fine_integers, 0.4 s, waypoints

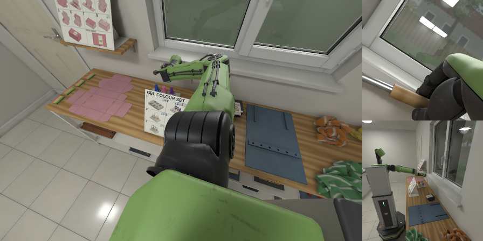R 338 -786 1033, 3 -65 -76, -1 -76 65, 0, tips 16 36 124, 24 51 125, 6 50 125, -10 42 59. Base. Head -72 56. Camera 71 -68 1507, 17 -53 -83, -95 -31 0
33785,-78642,103280,24368,87,443,0,1597,3588,12413,2372,5144,12509,592,4961,12451,-997,4214,5863,0,0,0,-12568,9774

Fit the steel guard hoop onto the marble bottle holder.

40901,-74701,98560,28351,-2023,167,0,1718,4078,12294,2290,4842,12403,571,4907,12375,-995,4217,5854,0,0,0,-12564,9773
